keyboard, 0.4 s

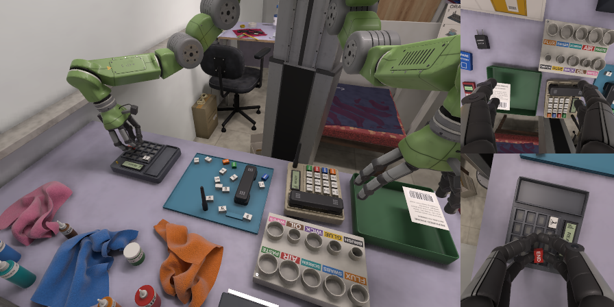R -348 504 610, 26 96 -3, -9 0 -100, 0, tips 18 -5 146, 18 8 146, -18 16 147, -18 -12 147. L 324 362 271, 0 100 0, -98 0 22, 126, tips 18 74 147, 18 -74 147, -18 -74 147, -18 74 147. Base. Camera 579, -2 68 74, 100 3 0

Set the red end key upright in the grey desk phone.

R> a11 f13 w4 e9
